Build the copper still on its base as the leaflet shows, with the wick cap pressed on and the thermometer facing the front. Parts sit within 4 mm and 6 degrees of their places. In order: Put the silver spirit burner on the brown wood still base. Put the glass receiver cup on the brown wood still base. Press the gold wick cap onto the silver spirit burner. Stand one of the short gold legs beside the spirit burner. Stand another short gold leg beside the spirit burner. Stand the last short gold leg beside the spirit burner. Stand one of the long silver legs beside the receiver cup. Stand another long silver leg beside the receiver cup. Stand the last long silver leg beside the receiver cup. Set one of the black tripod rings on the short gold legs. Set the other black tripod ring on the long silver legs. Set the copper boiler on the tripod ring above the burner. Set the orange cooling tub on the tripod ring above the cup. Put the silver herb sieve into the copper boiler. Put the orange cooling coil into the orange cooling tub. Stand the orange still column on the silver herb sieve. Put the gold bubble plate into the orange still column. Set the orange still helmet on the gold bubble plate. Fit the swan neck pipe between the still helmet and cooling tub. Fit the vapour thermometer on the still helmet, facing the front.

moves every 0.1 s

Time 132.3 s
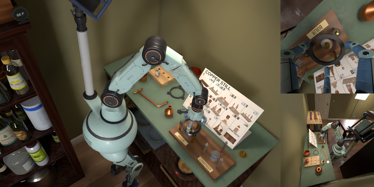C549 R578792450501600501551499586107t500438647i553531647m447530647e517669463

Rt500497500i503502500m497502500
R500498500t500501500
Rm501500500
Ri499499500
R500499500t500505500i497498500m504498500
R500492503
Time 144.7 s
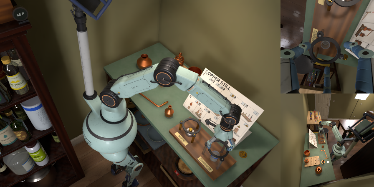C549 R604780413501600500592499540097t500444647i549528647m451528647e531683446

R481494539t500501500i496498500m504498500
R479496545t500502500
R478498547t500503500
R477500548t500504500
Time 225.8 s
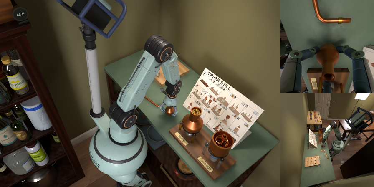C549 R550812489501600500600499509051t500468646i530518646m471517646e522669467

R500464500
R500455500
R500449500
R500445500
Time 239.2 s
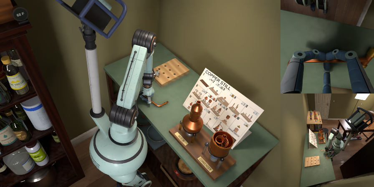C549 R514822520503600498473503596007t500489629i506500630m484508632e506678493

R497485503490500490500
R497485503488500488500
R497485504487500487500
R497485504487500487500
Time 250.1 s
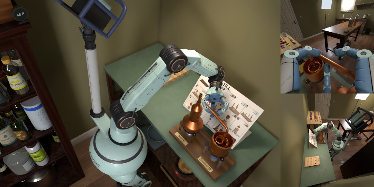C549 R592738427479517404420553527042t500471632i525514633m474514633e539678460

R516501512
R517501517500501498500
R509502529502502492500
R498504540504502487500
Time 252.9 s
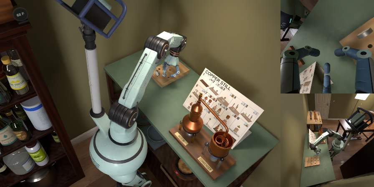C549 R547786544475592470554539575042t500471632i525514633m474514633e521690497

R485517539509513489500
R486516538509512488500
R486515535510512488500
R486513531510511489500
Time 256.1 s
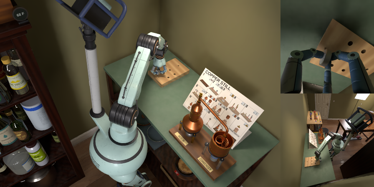C549 R535805572501600501582499557008t500482632i507506631m492506631e511692504

R501464498
R503456492
R505452485
R508452476
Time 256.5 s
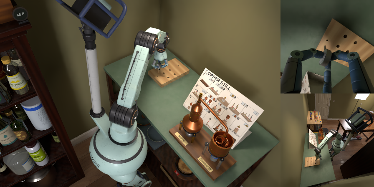C549 R537786568501600501582499557008t500482632i507506632m492506631e509682496

R511455470
R513460465
R514464462
R515466459500500499500
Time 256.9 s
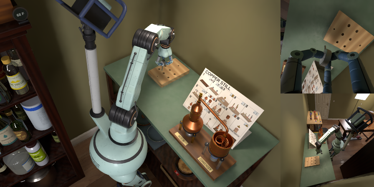C549 R542769554501600502582498557008t500482632i507506632m492506631e507670481

R516468457i498493497m501495498
R516470455
R516471455
R516472455
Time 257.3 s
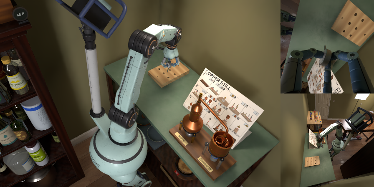C549 R549755535502600503582497557008t500482633i507506632m492506631e504661465

R516472455
R517472455
R517472454
R517472454499500499500
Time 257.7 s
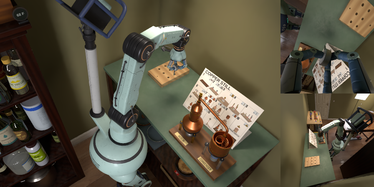C549 R557743515502600502582497557008t500482633i507506632m492506631e499656451

R516472454t500507496m500495499
R516472455
R517472455i495496495m504496496
R517472455500500500500
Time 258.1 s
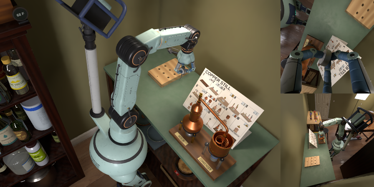C549 R563732497503600502582496557008t500482633i507506632m492506632e493654443

R517472455
R517472455
R517473455499500499500
R518474455
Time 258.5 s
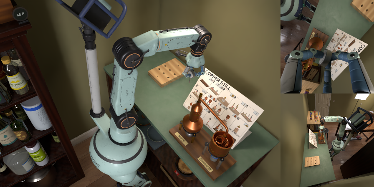C549 R571718475503600503582496557008t500482632i506506631m492506631e489653439

R518475454
R516479457t500506497i496495496
R515484462
R512493470
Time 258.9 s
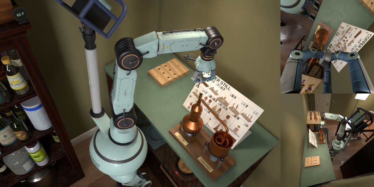C549 R578709457503600503582496557008t500482632i506506631m492506631e490653439

R509501478
R505503489
hold
R500500500
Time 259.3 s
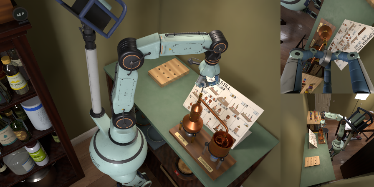C549 R580709451503600502582496557008t500482632i506506631m492506631e492654439

hold
hold
R500501500499498499500
R500503500499497498500
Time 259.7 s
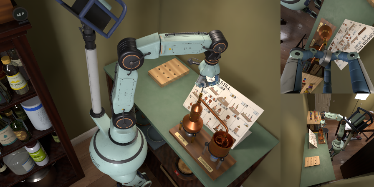C549 R580709451504600502581496558008t500482632i506506631m492506631e491654439

R499504500
R500504500
R500505500
R500505500
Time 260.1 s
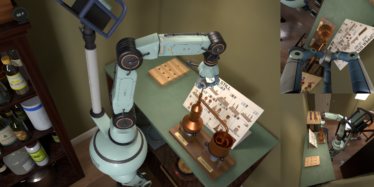C549 R580711451505600501580495559008t500482632i506506631m492506631e491653439

R500504500
R500505500
R500505500
R500505500
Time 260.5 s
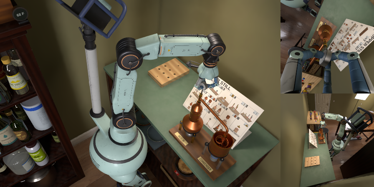C549 R580714451505600501580495559008t500482632i506506631m492506631e490653439

R500505500
R500505500i497494497m505496496
R500505500
R500505500
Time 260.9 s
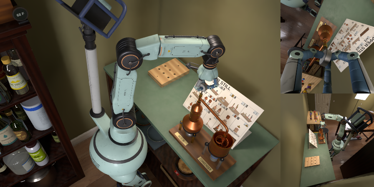C549 R580716451505600501580495559008t500482632i507506632m493506631e490653439

R500505500
R500504500
R500502500
R500502500
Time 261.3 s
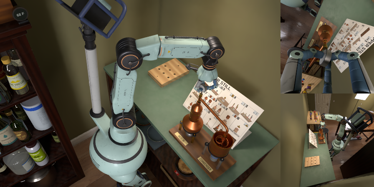C549 R580717451505600501580495559008t500482632i507506632m493506631e490653439

R500500500
Ri497494496m503495497
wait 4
Ri498495497m501496498
Rt500505498i499496498m500497499
Rt500504498i500496499m499497500
Ri501497499m498498500
Rt500503499i501497500m498498501
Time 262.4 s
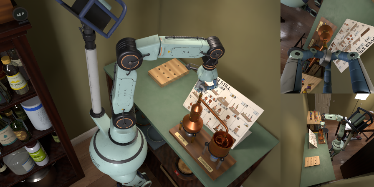C549 R580717451505600501580495559009t500482633i507506632m492506631e490653439

Rt500502499i502498500
Rm498498501
hold
Rt500502499i501499500m499499500
Rt500501500i500499500
Rt500499500i501501500m499501500
Rt500497500i503502500m497502500
Rt500495500i505503500m495503500
Rt500485501i517508500m484508500
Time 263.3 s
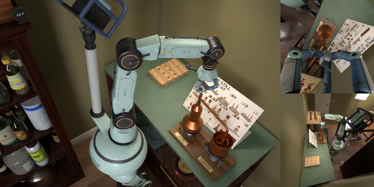C549 R580717451505600501580495559016t500479633i510508632m489508632e490653439

Rt500490500i515507501
Rt500496500m490505501
Rt500502499
Ri502500500
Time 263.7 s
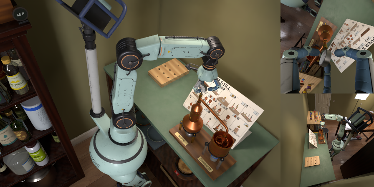C549 R580717451505600501580495559042t500471633i525515633m476515633e490653439

Rm499500500
hold
hold
R500491500
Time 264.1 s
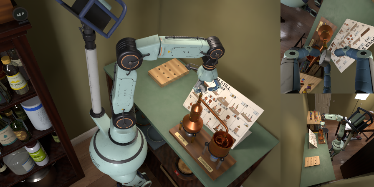C549 R580717451505600501580495559042t500471632i525514633m475515633e490653439

R500481500
R500471500
R500464500
R500460500
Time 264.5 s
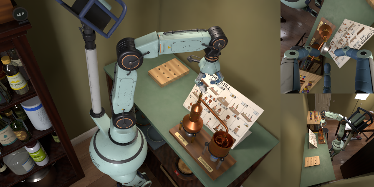C549 R580703451505600501580495559042t500471632i525514633m475515633e491654439

R500460500
R500467500
R500475499
R501486499
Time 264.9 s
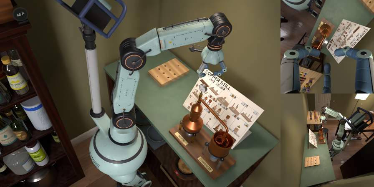C549 R580690451506600501580495559042t500471632i525514633m475515633e494654439

R501496500
hold
hold
hold
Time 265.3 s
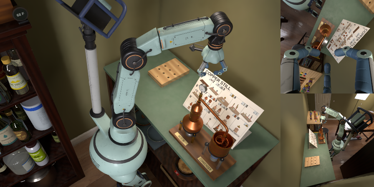C549 R580689451505600501580495559042t500471632i525514633m475515633e495654439

hold
hold
hold
hold
